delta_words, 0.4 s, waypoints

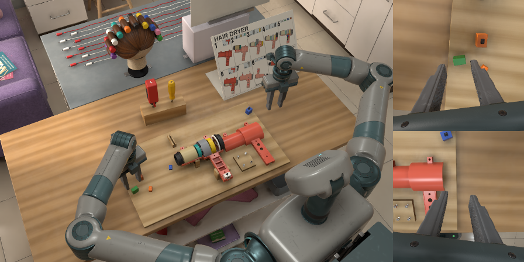R 316 1324 1108, 0 100 0, 95 0 30, 38. L -238 1415 804, 0 100 0, 76 0 65, 44. Base. Camera 1502, 0 80 59, 100 0 0

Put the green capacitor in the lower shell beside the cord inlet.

R right 0 L right 2 down 48
